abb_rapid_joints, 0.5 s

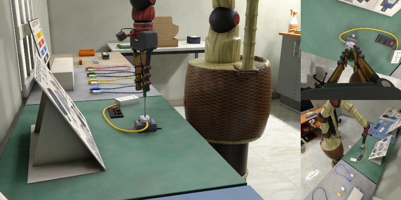R joints -50 11 32 92 0 44 -165, 387 421 160, 0 0 -100, 56 -83 0, 15. Torso joints 241. Base. Camera 377 1470 419, -1 -96 -29, -100 1 -1
MoveAbsJ [-49.6,10.9,32.4,92.1,0.3,44.3,-164.5], vmax, fine, tool0;
g_MoveTo 15.4;
Set_torso [240.6];
Set_base [0.0,0.0,0.0];

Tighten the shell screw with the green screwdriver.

MoveAbsJ [-49.4,10.4,32.7,92.7,0.4,43.3,-102.6], vmax, fine, tool0;
g_MoveTo 6.9;
Set_base [0.0,-0.1,0.0];
